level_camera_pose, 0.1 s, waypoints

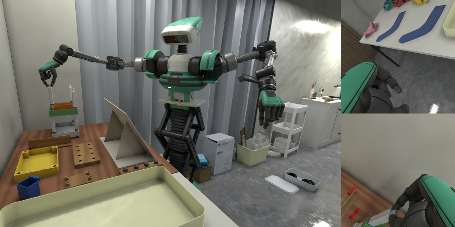R -687 132 1064, 0 100 0, -85 0 -52, 1, tips 15 34 124, 16 56 125, 7 45 63, -10 42 56, -22 42 51. L 379 209 705, -1 100 0, 9 0 100, 11, tips 15 -28 124, 16 -65 125, 6 -43 74, -10 -41 66, -21 -39 60. Base. Camera 479, 1 25 97, 100 -4 0
R328533516500600500415500448001t500500500i500500500m500500500r500500500l500500500 L595552426499600500509500600011t500500500i500500500m500500500r500500500l500500500 B500500500

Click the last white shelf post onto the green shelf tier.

R326533517499600500415500448001t501513496i502488495r501499500l501499500 L595552426499600500510500599012t500500501 B500500499
